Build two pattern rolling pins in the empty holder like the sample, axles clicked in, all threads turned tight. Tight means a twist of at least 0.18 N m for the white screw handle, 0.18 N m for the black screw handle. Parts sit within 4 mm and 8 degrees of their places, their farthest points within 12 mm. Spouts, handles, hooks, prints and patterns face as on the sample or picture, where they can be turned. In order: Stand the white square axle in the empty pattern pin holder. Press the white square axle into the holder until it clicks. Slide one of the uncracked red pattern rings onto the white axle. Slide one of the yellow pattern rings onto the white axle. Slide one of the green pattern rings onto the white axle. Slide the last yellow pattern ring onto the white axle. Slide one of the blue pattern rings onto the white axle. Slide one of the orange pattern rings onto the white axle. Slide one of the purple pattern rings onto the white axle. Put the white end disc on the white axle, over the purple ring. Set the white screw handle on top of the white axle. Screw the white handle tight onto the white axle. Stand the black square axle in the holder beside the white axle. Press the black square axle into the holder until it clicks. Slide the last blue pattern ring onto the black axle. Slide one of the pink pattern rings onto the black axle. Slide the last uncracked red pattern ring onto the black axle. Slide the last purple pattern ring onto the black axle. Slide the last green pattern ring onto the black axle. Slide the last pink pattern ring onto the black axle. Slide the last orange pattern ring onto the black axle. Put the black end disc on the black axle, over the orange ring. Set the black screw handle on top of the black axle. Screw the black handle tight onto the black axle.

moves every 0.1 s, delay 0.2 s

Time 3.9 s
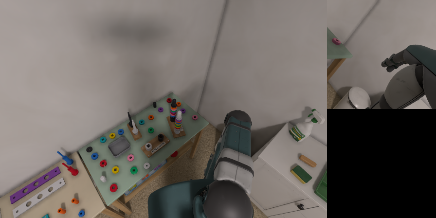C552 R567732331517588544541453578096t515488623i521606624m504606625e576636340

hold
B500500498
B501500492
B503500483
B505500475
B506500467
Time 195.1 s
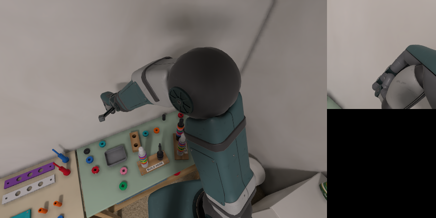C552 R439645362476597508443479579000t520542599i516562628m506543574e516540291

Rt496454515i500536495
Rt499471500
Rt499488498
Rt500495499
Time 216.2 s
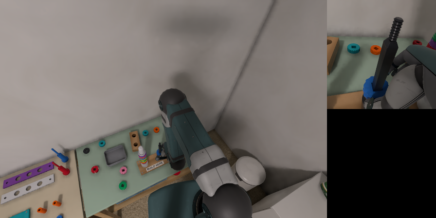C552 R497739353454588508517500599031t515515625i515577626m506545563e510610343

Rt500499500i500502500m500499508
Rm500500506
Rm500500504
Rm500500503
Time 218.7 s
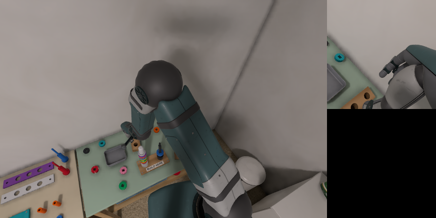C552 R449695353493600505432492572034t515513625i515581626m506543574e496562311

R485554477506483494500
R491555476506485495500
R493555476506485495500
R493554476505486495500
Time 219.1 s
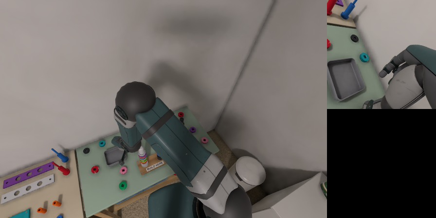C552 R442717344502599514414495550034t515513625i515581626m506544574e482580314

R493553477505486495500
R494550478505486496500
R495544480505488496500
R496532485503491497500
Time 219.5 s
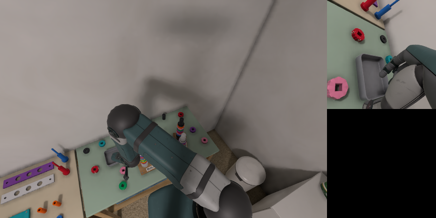C552 R439740335506597523405498530034t515513625i515581626m506544574e472601312

R498520490502495499500
R499509495501498500500
hold
hold
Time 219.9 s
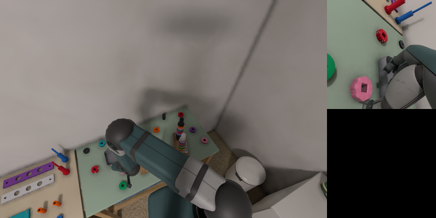C552 R438751330506596527402500521034t515513625i515581626m506544574e470611310

R500499500500500500500
R500501500
R500507500
R500513500
R500517500
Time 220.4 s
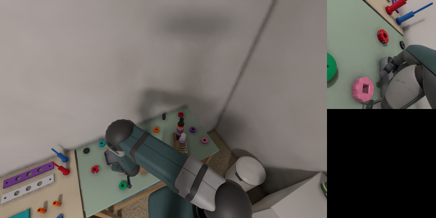C552 R438752330506596527402500521034t515513625i515581626m506544574e469612310

R500517500
R500511500
hold
hold
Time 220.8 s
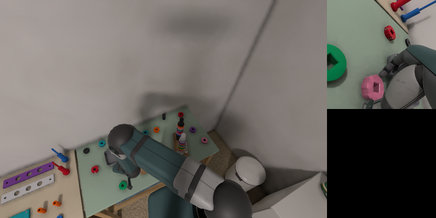C552 R438758330506596527402500521034t515513625i515581626m506544574e469619310

Rt500504500i500495500
R500500500
Rt500504500i500495500
Rt500504500i500495500
Rt500504500
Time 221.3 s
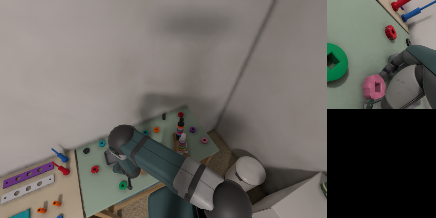C552 R438758330506596527402500521029t515516625i515576626m506543574e469619310

Rt500501499
Rt500505499i501493499m500500499
Rt500509499i501489498m500500497
Rt500511499i501489498
Rt501512498i501488497m500500497
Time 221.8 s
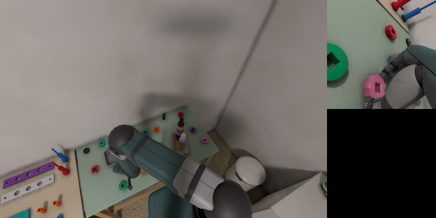C552 R438758330506596527402500521027t515517624i515574626m506543573e469619310

Rt501512498i501488498m500500497
Rm500500497
Ri501489498m500500497
R500500500499501500500
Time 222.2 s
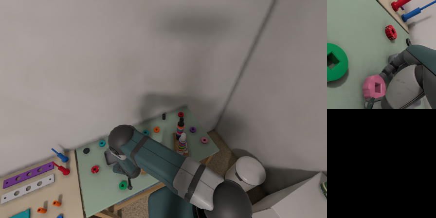C552 R438758330506596527402500521026t515518624i515573626m506544569e469619310

R500500500497504501500m500500497
R500499501495508502500
R501499502491514504500m500500497
R501499503487519505500
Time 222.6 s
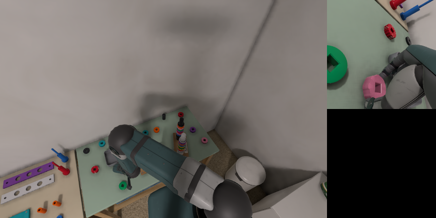C552 R438758330506597522404500527026t515518624i515573626m506544566e470618311

R501500503486521506500
R501500503486522508500m500501499
R502500502487523509500
R503500502488523510500
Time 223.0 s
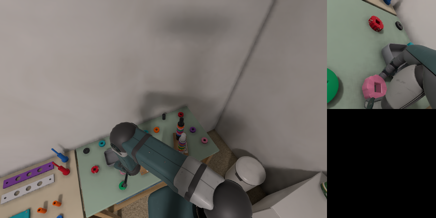C552 R438758331500600501417500555026t515518624i515573626m506544564e471618313

R503501502489522511500
R503502501489522512500
R504502500490521514500
R504501500491519515500
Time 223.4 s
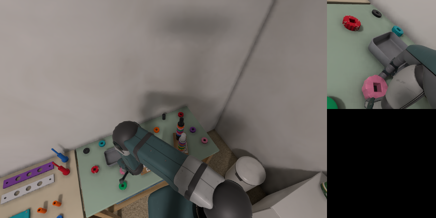C552 R438758331481597486440500580026t515518624i515573626m506545563e472620315

R503501501494515512500
R502502500496509508500
R501501500498504504500
Rt501509499i501491499
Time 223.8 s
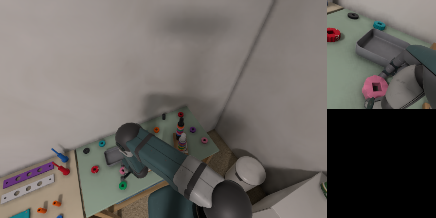C552 R438758331461590483460500592026t515518624i515573626m506545563e473624315

Rt500503500i500497500
R500501500500500500500t500499500i500501500
Rt500497500i500503500
Rt500495500i500505500
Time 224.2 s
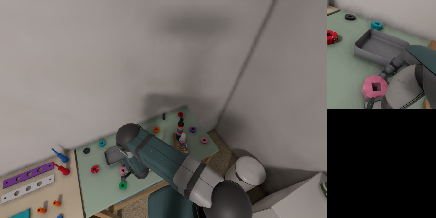C552 R438758331460590483461500592027t515517625i514574626m506545563e473624316

Rt500495500i500506500m500499505
Rt500498500i500504500m500500506
Rm500500506
Rt500507500i500494500m500500507
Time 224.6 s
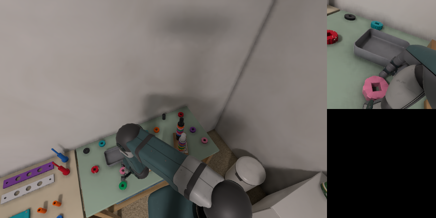C552 R438759331460590483461500592035t515512624i514580626m506544567e473625315

Rt500506500
Rt500505500i501493500
Rt500504500
Ri501495499
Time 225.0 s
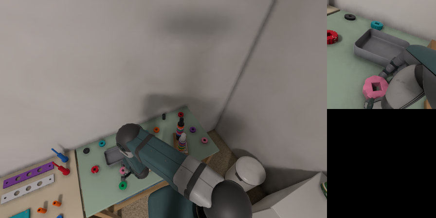C552 R438759331460590483461500592027t515517625i515575626m506544574e473625315

Rt501507499i501491498m500500498
R500498500t501511498i501488497m500500497
R500493500i501489498m500500497
R501485500t501512498m500500497
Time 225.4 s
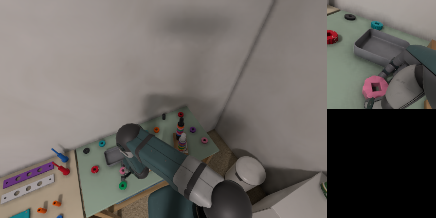C552 R438758331460590483461500592026t515518625i515573625m506544572e473624315

R502470500m500500497
R504458501500501500500i501489498m500500497
R506449503500502500500
R509445503500502500500t501511498m500500497
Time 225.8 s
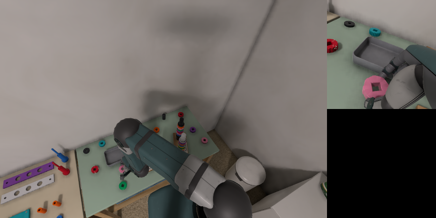C552 R439746331460590483461500592026t515518624i515573625m506544568e474612316

R511444503500502500500
R511444503499502500500
R511444504499503500500m500500497
R511444504500503500500
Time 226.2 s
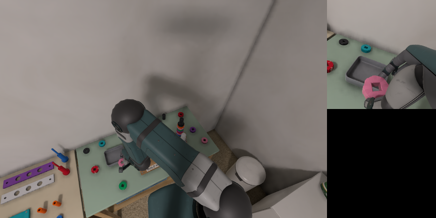C552 R444721333459590484465500594026t515518624i515573625m506544566e479588315

R511444503500502500500
R512445504500503500500
R519448507500504500500
R528455510500506499500
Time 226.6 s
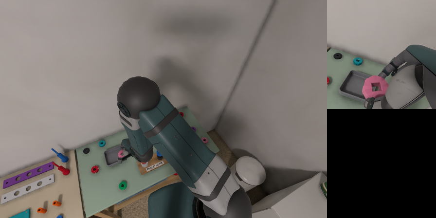C552 R449697335458590486469500595026t515518624i515573625m507544563e491564309

R539472514499510500500
R548490517499513500500
R551507519500513500500
R551518519500514499500
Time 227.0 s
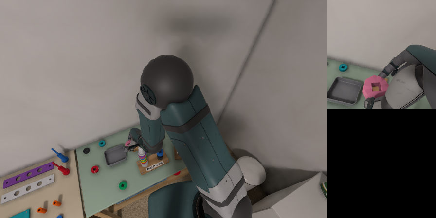C552 R465684341456590492483501599026t515518624i515573625m507544563e506551306

R551523520500514499500
R550525519500514500500
R544527516501513500500
R536528513501510500500
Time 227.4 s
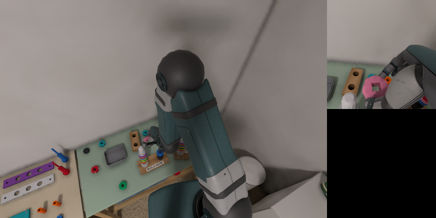C552 R486692349456590501504501600026t515518624i515573625m507544563e512558319

R522525508500506499500
R510518504
R503510501500501500500
hold
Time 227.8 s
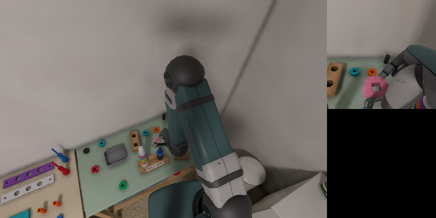C552 R496702353457590505514501599026t515518624i515573625m507544563e514569330

hold
hold
R501506502
R502514503
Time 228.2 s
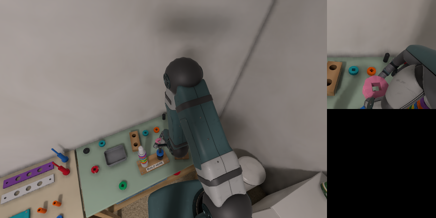C552 R496703353456590506514501599026t515518624i515573625m507544563e514570330

R502521502
R501525500500500500500
R500527500
R500530500
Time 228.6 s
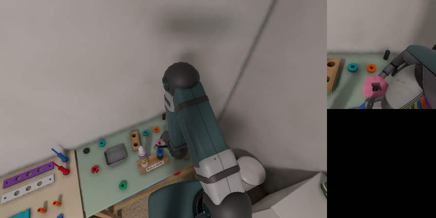C552 R497712353457590506515501599026t515518624i515573625m507544563e513579335

R500536500
R501541500
R501535500
R501525500
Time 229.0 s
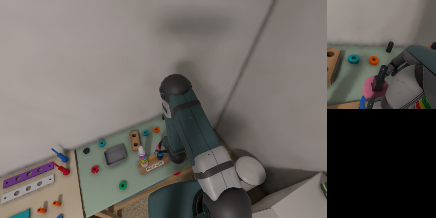C552 R497727353457590506514501599026t515518624i515573625m507544563e510596341

R501514500
R501506501t501508499i501492499m500501500
Rt500503500i500497500
R500500500t500499500i500501500m500499500
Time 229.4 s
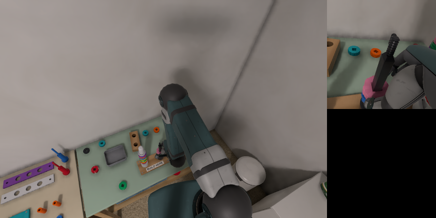C552 R497735354457590506515500599026t515518624i515573625m507544563e510604343

Rt500497500i500503500m500499500
Rt500495500i500505500
Rt500494500i500507500m500500505
Rt500497500m500500506
Ri500503500m500500506
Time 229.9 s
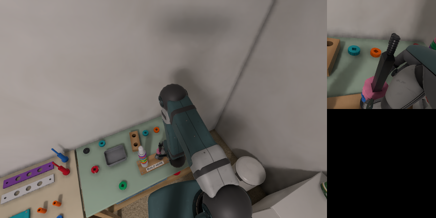C552 R497735354457590506515501599034t515513624i515579626m507543564e510604343

Rt500501500m500500506
Rm500500505
hold
hold
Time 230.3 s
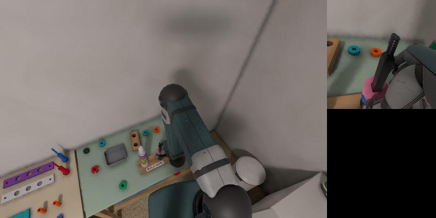C552 R497735354457590506515501599036t515512624i515581625m507543572e510604343

R500494500m500500501
R500485500
R500472500
R500461500t500494500i500506500
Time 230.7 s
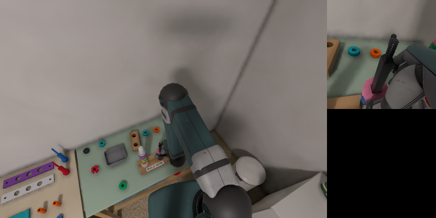C552 R497732353457590506515501599035t515512624i515581625m506543574e510600342

R500452500t500482500i500518500
R500447501
R502448505500501500500
R506452511499502499500
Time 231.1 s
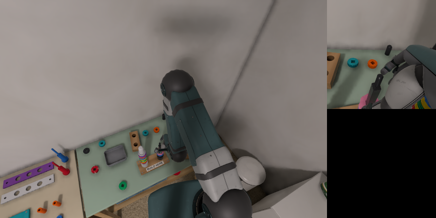C552 R497712354457590506515500599058t515498625i515597626m506543574e513579335

R511463525497504498500
R517476538496506497500
R521488546495507497500
R523496549494507497500
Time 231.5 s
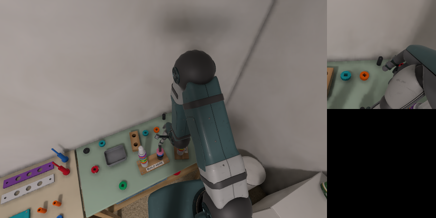C552 R501695364460591505521503598062t515494624i515599625m506543574e522560326

R525500550494506497500
R526503550494505497500
R525508550494504497500
R525515548495504497500
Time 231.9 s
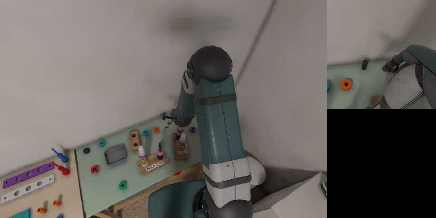C552 R511695386464593500530511595062t515494624i515599625m506543574e530561328

R524523545495504498500
R522529541496503498500
R520536536496502498500
R517541532497502499500
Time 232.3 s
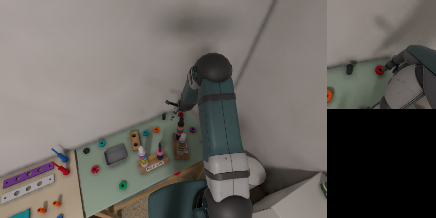C552 R521704405467594494536518592062t515494624i515599625m506543574e535574338

R516544530497502499500
R515546529497501499500
R515546528498501499500
R515545527498501499500
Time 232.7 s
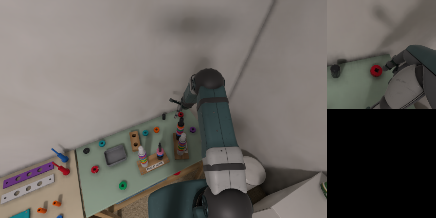C552 R527723419469594489538523589062t515494624i515599625m506543574e538595347

R513542525498501499500
R511538522498501500500
R508528516499501500500
R505517509
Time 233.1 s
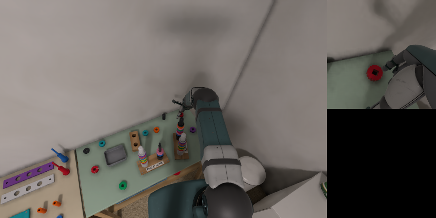C552 R533741430470594485540527588062t515494624i515599625m506543574e541621350

R503507504
hold
R500500500500500500500
hold
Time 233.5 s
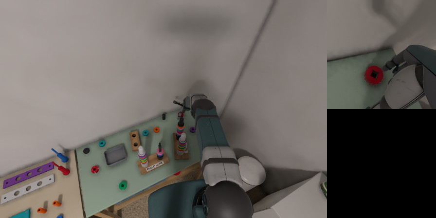C552 R534746433470594485540527587062t515494624i515599625m506543574e541629349

hold
R496506498500499500500
R493512496
R492515495500499500500
R494515496
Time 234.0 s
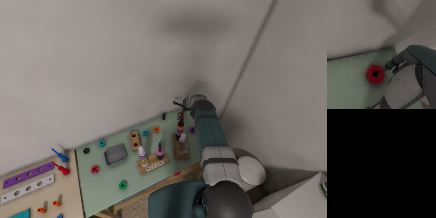C552 R532748432470594484539528588062t515494624i515599625m506543574e541631349

R497512498
R499507499
hold
hold
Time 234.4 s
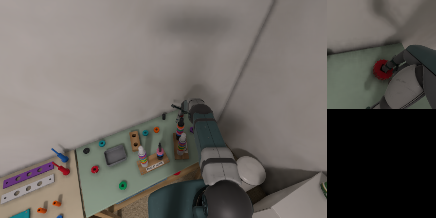C552 R531753431470594484539528588062t515494624i515599625m506543574e540636348

hold
R507500503
R513500505500502500500
R516500506500503500500
R516500506500503500500
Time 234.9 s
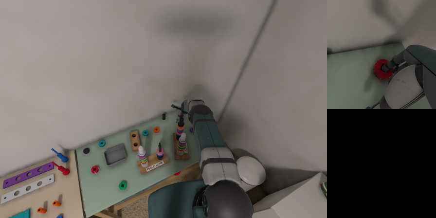C552 R533753431470594484539527588062t515494624i515599625m506543574e541638347

R511500504
R505500502
hold
hold
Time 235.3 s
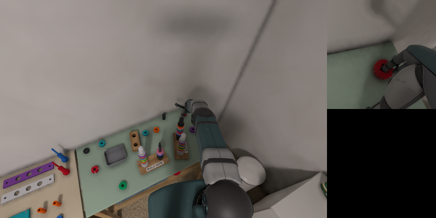C552 R538753434469594485542527586062t515494624i515599625m506543574e543641346

hold
R500494500
R500487500501501500500
R502480503505504501500
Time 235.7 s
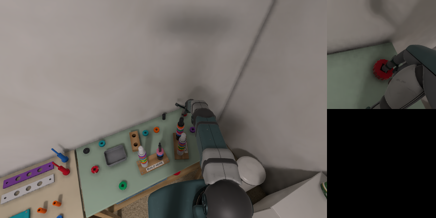C552 R538752434469594485542527586062t515494624i515599625m506543574e543639347

R505479505509507503500t500506500i500494500
R507493509515512505500t500512500i500488500
R509509512520516508500t500512500i500489500
R510517513522516510500t500511500i500490500
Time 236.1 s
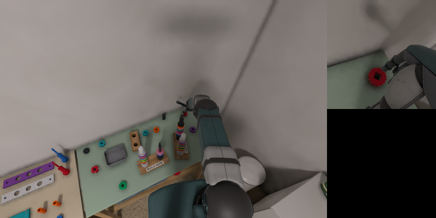C552 R540746437464593502551517584053t515500625i515593626m506543574e545629349

R510518512522514510500t500501500i500499500
R508514508517511508500t500505500i500495500m500500498
R505509505511507506500m499500500
R503505503t500503500i500497500m500500501
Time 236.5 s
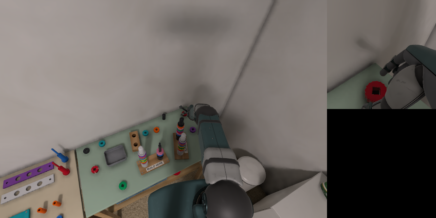C552 R543752443456582537566502575042t515508625i515585626m506543574e546641346

Rt500500499m500500501
R501500500501500500500t500504500i501496500m500500499
R500500500t500502500i500499500m500501500
Rt500504500i500496499m500500499
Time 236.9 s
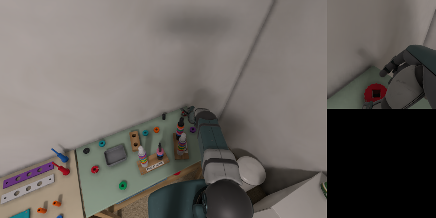C552 R544753444455579542568500573036t515512624i515581626m506543574e547644345

Rt500499500i500501500m500500501
R500499500t500499500
Ri500502500e500497503
Re500496504
R500501500e500498504
